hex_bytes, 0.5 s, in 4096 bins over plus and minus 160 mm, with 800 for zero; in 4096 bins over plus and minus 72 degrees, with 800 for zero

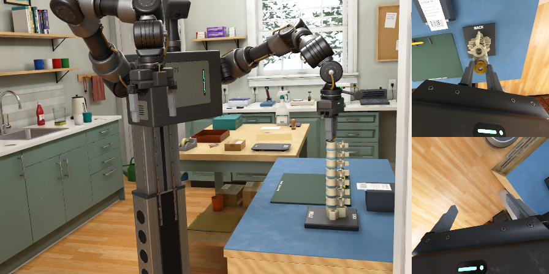R -143 147 1178, 0 100 0, 74 0 67, 110. L 399 279 1446, 0 100 0, -60 0 -80, 27. Base. Camera 577, -1 18 98, 100 5 0

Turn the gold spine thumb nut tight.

80080080080080080000080880D8018007FFE72FFF800800800
